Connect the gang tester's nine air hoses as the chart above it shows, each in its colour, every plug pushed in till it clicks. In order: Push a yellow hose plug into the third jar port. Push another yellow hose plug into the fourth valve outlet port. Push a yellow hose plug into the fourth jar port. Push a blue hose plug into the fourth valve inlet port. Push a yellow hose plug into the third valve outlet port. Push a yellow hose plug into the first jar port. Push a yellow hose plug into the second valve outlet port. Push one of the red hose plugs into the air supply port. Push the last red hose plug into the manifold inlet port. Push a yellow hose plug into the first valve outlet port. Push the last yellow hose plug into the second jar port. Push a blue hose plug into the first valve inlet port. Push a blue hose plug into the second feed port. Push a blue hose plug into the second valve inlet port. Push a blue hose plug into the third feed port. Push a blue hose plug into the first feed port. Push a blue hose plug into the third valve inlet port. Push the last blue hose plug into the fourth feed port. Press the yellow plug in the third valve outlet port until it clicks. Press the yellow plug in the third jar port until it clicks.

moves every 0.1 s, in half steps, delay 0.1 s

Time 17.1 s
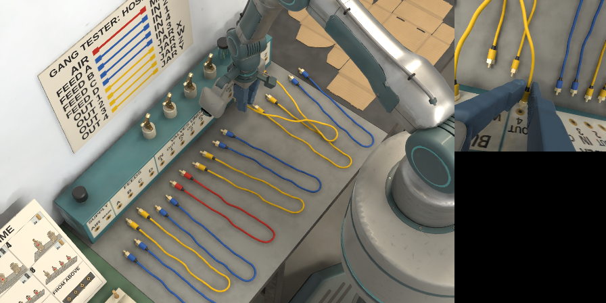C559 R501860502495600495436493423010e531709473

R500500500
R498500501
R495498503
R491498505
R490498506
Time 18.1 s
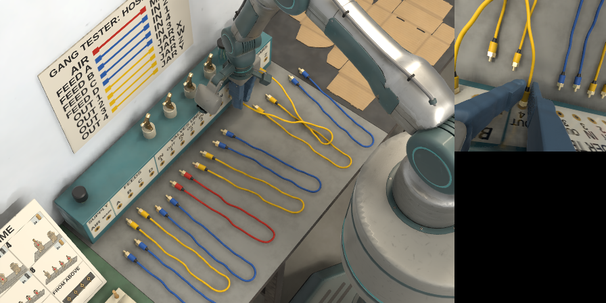C559 R498860505496600494436493424010e530712473

hold
R491498508501500502500
hold
hold
R495498503
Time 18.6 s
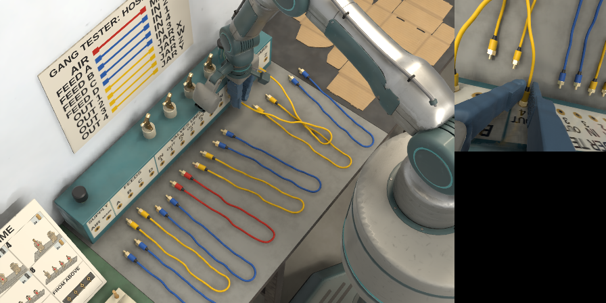C559 R498860505496600494435493424010e530713473

R497498499503500501514
R499498498503500501506
hold
hold
R502492496
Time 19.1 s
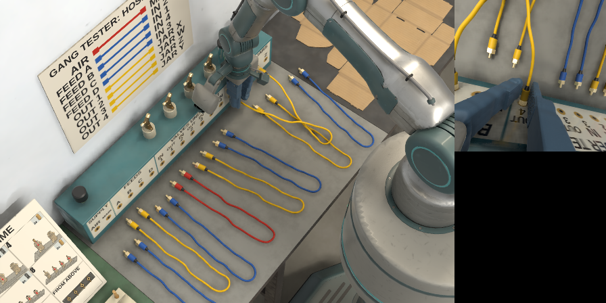C559 R497860506496600495435493424016e529712473

R506474494
R513456495500502500504
R544462505500508500500
R576480516500514500508
R593496520498516501500
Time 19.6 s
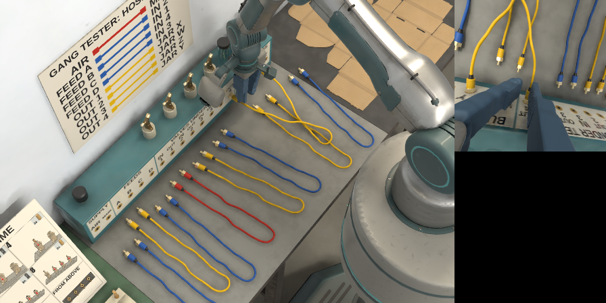C559 R506853507495600495431493428024e535704474

R591502521498518501500
R573502515499514498500
R552500509501510497500
R526498501
R508498498500502500505
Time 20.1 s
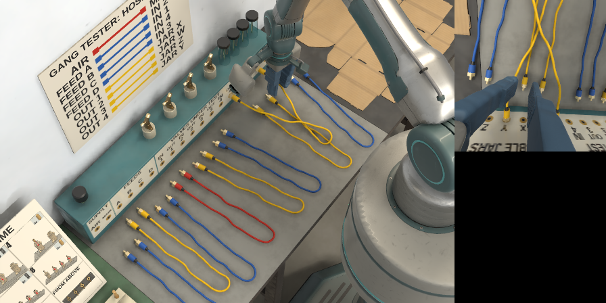C559 R523854511495600495424493436024e545702480

hold
hold
R501498497502500499497
hold
hold
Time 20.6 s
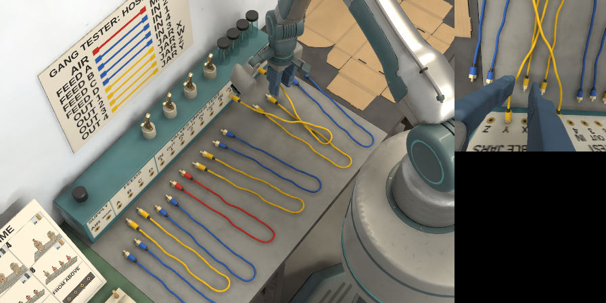C559 R523854511495600495423493436026e546702480

hold
R482500513500492500495
R464508525500484500493
R465528523500484500500
R476546514500490500500
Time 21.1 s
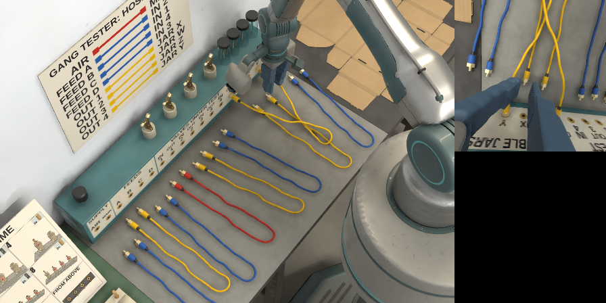C559 R518857515495600495429493430019e543708480

R490554506
R499552498
R509536488
R519520480
R524508474
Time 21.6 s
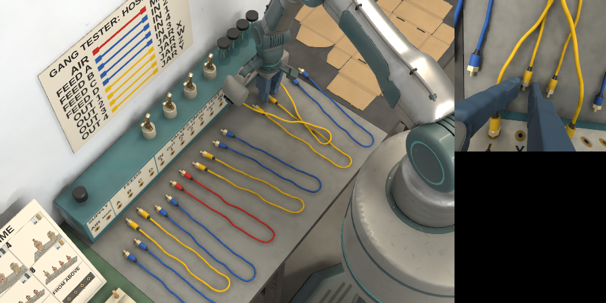C559 R517868515496600495431493428018e541718482

R526502473
R522502478
R514504485
R507504492
hold
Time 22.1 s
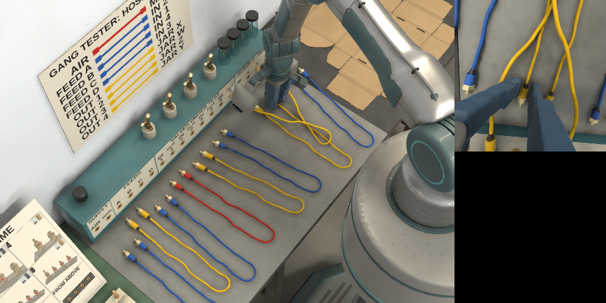C559 R522870510495600495430493428019e543717483

hold
R503502494488500511497
R503502494477500520500
R502502496484500516500
hold
R502502496500500500484
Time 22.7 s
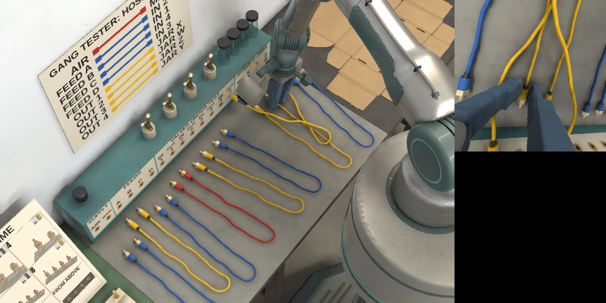C559 R522870510485598485432478430016e548719486

hold
hold
hold
hold
hold
R501478497
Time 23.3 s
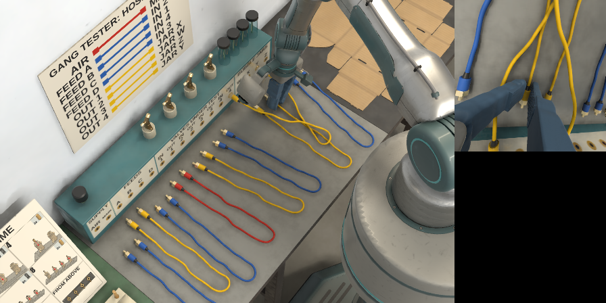C559 R522870510485598484432478430010e549719486

R502452499
R503424505502500499500
R505416513502498496500
R512432544505494493500
R519462572510492490500
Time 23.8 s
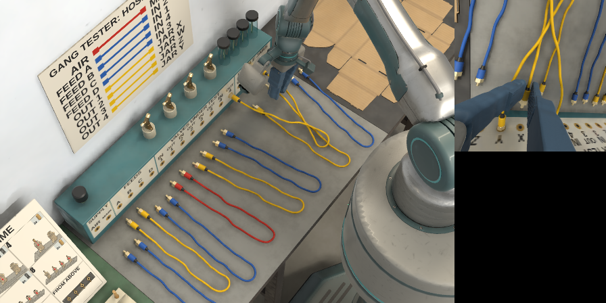C559 R523855513486598486433481429010e551705484

R519496586512492489500
R511518579512494489500
R500530553509496492500
R494534526
R493522508
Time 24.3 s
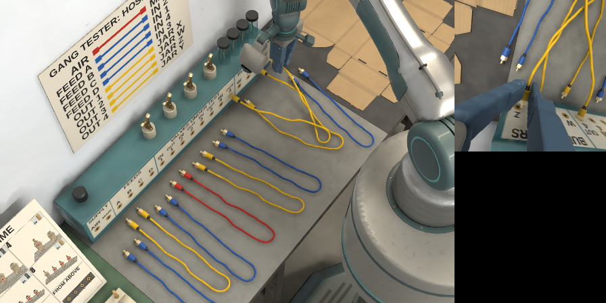C559 R526856531495600493436491424010e552713486

hold
hold
hold
R499500498
R497502502
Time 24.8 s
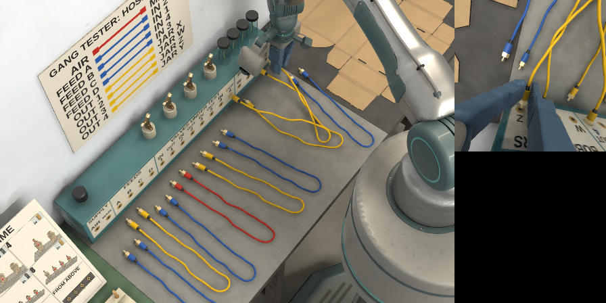C559 R525859533495600494436493424010e551716487

R495500503
R491498505
R490498506
R488498507
R485498511
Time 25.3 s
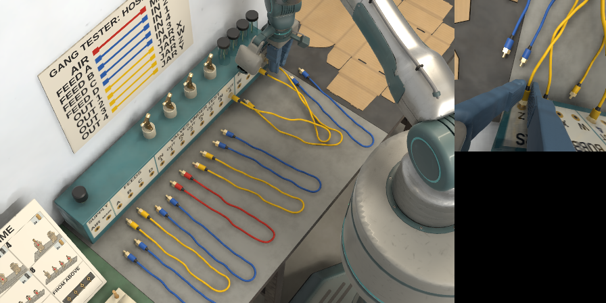C559 R524860534495600494436492424010e550718487

R484498512
R485498511
hold
hold
R496498500
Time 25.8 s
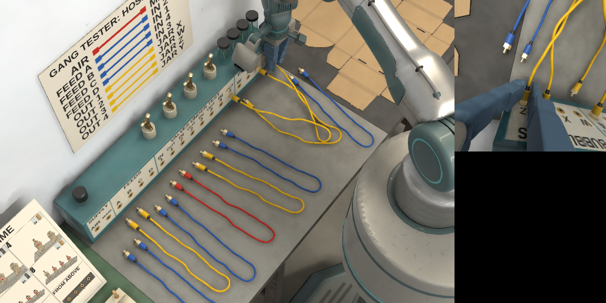C559 R522860536496600494435492424010e550720487

R498498497503500501514
R498498497503500501506
hold
hold
hold
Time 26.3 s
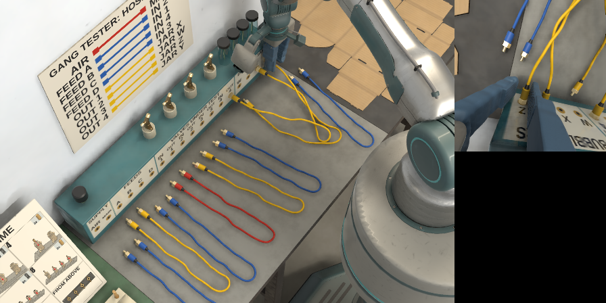C559 R521860536495600495435493424018e549719487

hold
R502492496
R499470491
R495450480498498501500
R476460447495494503506
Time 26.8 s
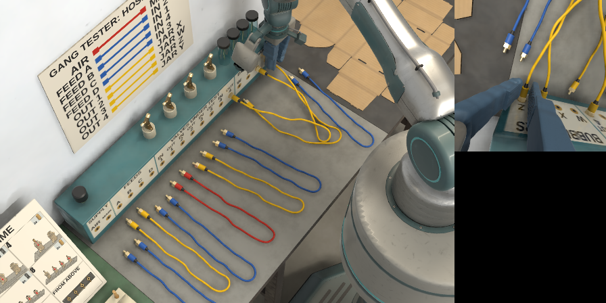C559 R521854534495600495436493424016e549713485

R456484417493492504505
R444498403491490505500
R443500401491488505500
R445502400492488507500
R445502400491490508504
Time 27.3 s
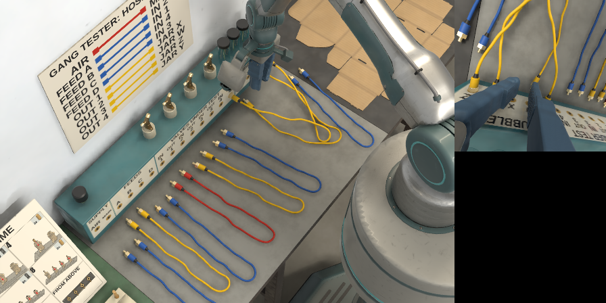C559 R509853512492599488443486419021e541707479

R446500402490490506500
R446500406491490505505
R454502420491492505500
R468500440493494504500
R484498468
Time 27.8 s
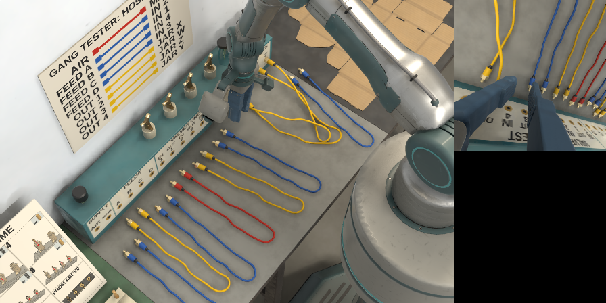C559 R495854489489597480451477416026e530705471

hold
hold
hold
R501516495498500501503
R500536488500500500495
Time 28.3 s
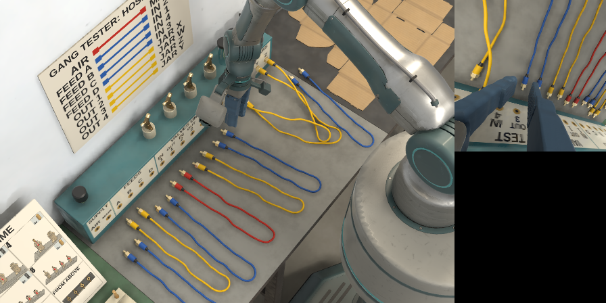C559 R494854486488597479452476416026e528705469

R500552484501502502500
R498556485501502502490
R500548488
R499532491
R499520494
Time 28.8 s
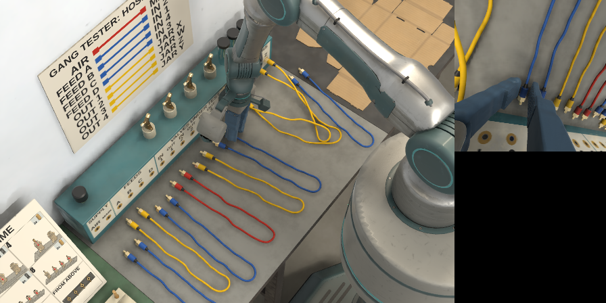C559 R494868483488597479451475416019e525716470

R500512496
hold
hold
R500502496500500500491
R500502496500500500491
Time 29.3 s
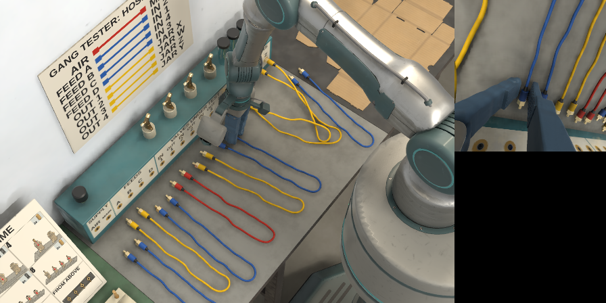C559 R493870483488597479451476416018e525719470

R500502496500500500491
R500502496500500500494
R500502496500500500495
R500502496500500500495
hold
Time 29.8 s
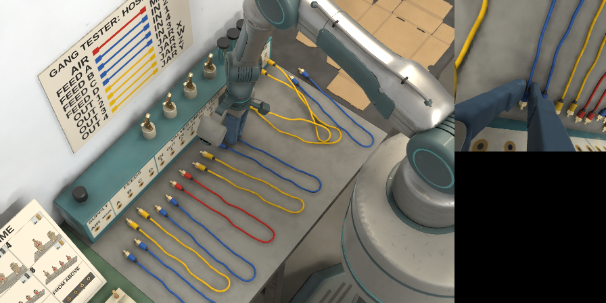C559 R493870483488597479451476416010e525719470

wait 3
R500476496
R501448497
R504418502503504498500
R508408509509506495500
R512434521516510488500
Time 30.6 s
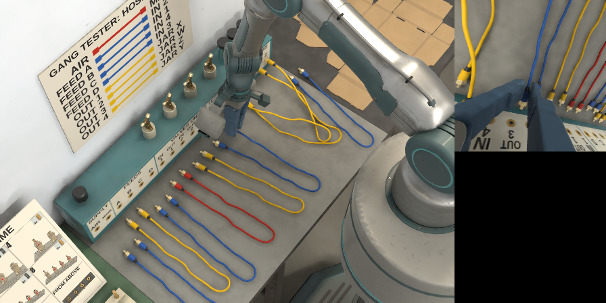C559 R494858483488598482449478417010e526709469

R516472532522516483500
R514502540524518482500
R508518542524516482500
R500534532518512487500
R493540520510506494500
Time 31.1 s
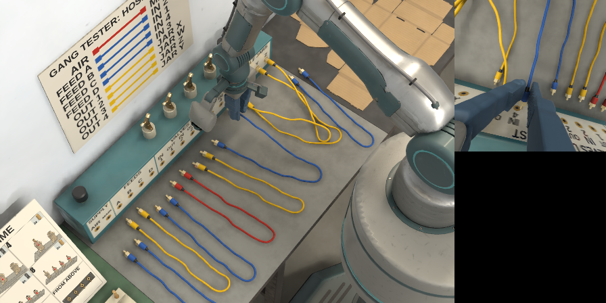C559 R496855493501600501437502422010e524702464

R494528510
hold
hold
hold
R494498506
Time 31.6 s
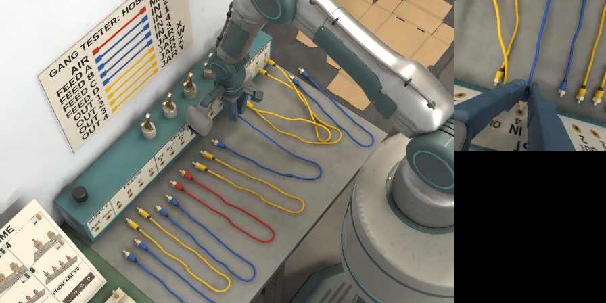C559 R495860495503600504436505424010e522708464

R484498512
R484498512
R487498510
R486498512
R485498513
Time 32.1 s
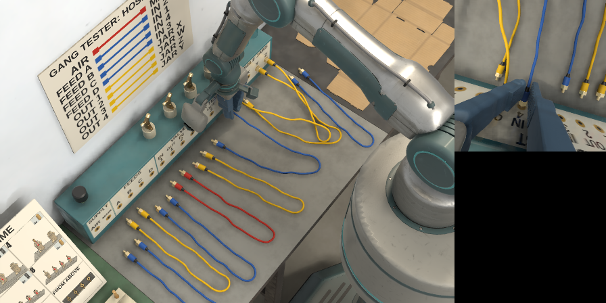C559 R492860497503600503436505424010e521710465

R486498512
hold
hold
R497498502
R499498498501500502514
R499498498501500502506
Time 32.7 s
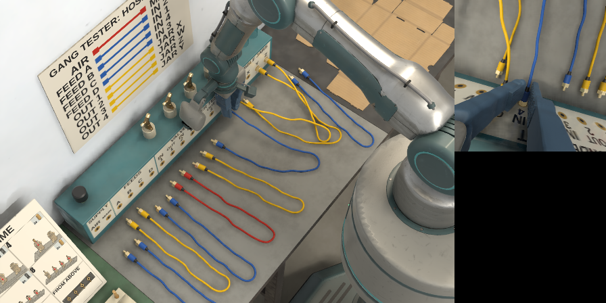C559 R491860498503600503436505424010e521711465

hold
hold
R504492495
R507472496
R512452500497502502504
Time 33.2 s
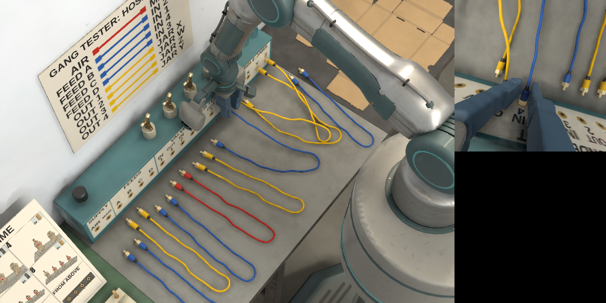C559 R491860498503600504436505424016e521710465

R531460514489510509500
R554484529482516517508
R564502539480518521500
R560504539480518521500
R548502530482516517500
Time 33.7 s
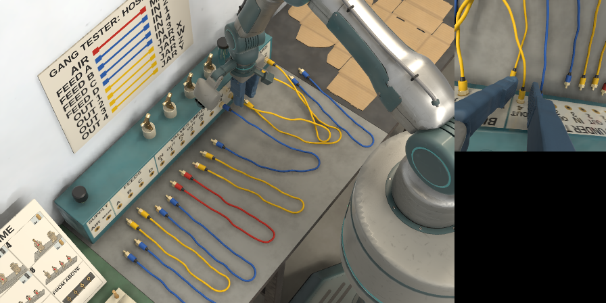C559 R501853504492599493429489431024e533705473

R533500520489512513500
R517498509495506507500
R504498500499502503505
R500498496500500500500
hold
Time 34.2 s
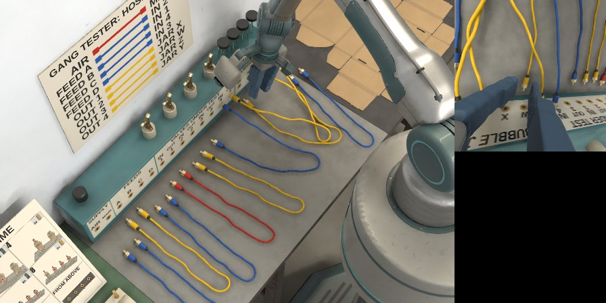C559 R509854509481597485425475439026e543707480

R501498497500500500497
hold
hold
hold
hold
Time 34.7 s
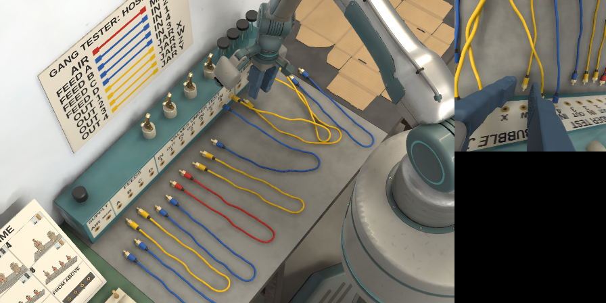C559 R509854509481597484425475439026e543707480

hold
hold
hold
R501496495
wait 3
R499520494500496500493
R495542491500494500500
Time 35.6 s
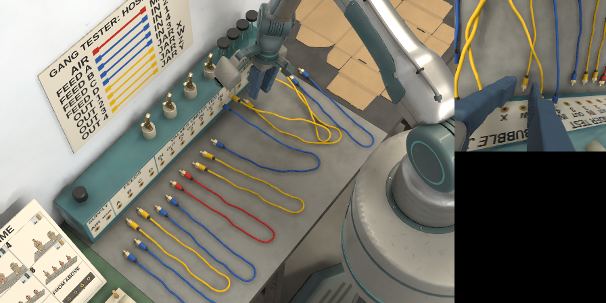C559 R509854508481597484425475439026e543707480

R491552489502494499500
R490548490502498499500
R491540489
R494532490
R496520493
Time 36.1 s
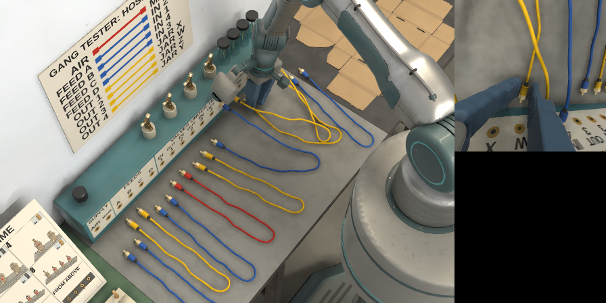C559 R507867506482597484427476437019e540718481

R498512497
R501506497
hold
hold
R501502497500500500491
R501502497500500500491
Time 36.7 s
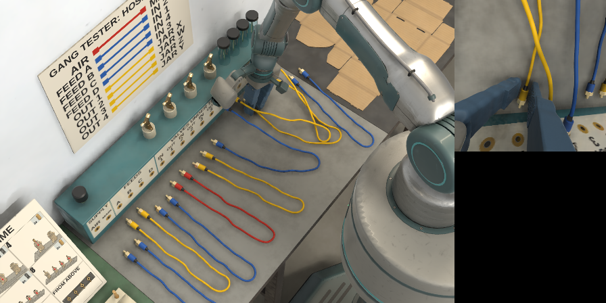C559 R506870506482597484426476437019e539721481

R501502497500500500491
hold
R501502497500500500494
R501502497500500500495
R501502497500500500495
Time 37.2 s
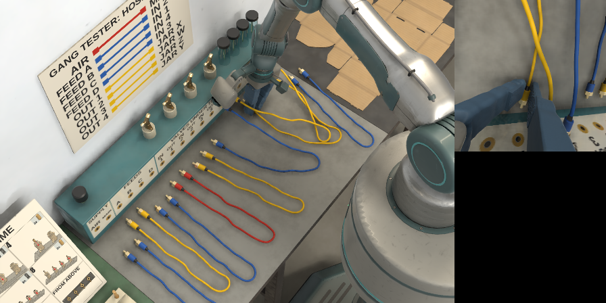C559 R506870506482597484427476437011e539721481

hold
hold
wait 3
R507490492
R515476487
R526468481
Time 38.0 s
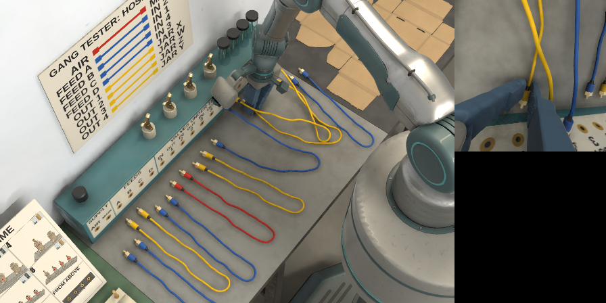C559 R506870506482597484427476437010e539720481

R529462479
R521446484
R503428489499498498500
R476436479505494493500
R454458460513490486500
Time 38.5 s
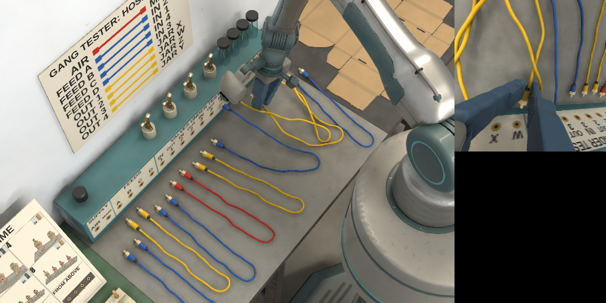C559 R511857502482597485427476436010e542707480

R438480445519486480500
R432494442520484479500
R432510449520486482500
R437524463517488486500
R456534479511492491500
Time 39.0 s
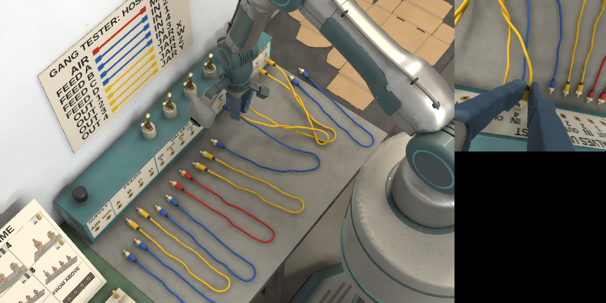C559 R495853490499600499433498426010e524701463

R476534495
R492520502
hold
hold
hold
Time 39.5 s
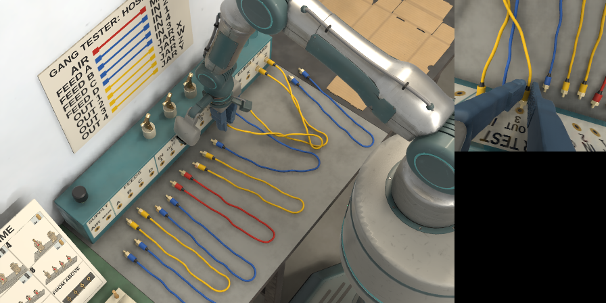C559 R488860488503600504436505423010e517708459

hold
R503498501
hold
hold
R500498500
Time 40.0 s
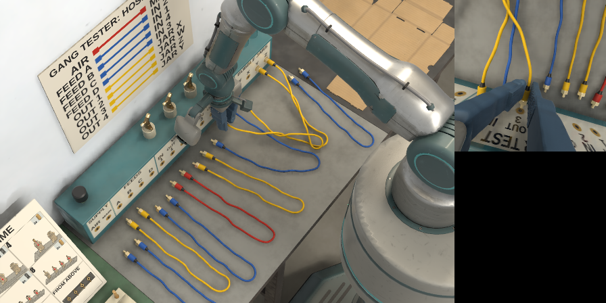C559 R488860488503600504436505423010e517708459

hold
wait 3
R500498500
R497498502
R493498504
R491498508
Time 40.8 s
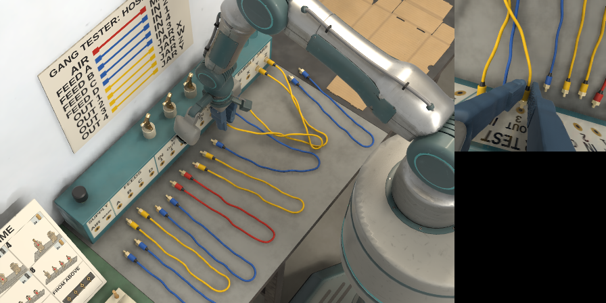C559 R488860488503600504436505423010e517709459

R489498509
R489498509
R486498512
R486498512
R488498511
